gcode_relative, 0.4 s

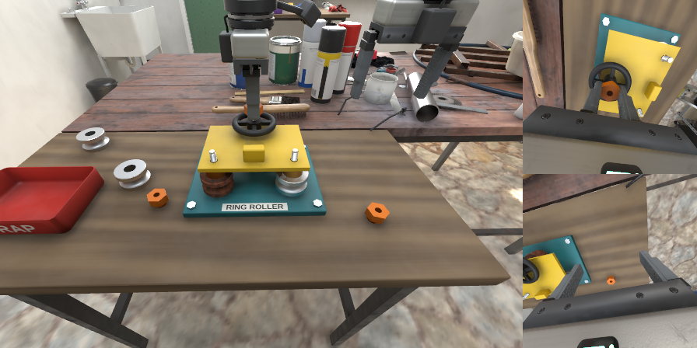R 485 -217 957, 0 0 -100, 2 -100 0, 101. L 482 13 927, 0 0 -100, -100 0 0, 29. Base. Head 0 43. Camera 123 0 1100, 73 0 -68, 0 -100 0

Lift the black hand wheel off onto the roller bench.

T1 G91 G1 X-0.1 Y19.8 Z1.3
T2 G91 G1 X-0.3 Y1.6 Z20.1 A0.0 B0.0 C0.0 S0.0
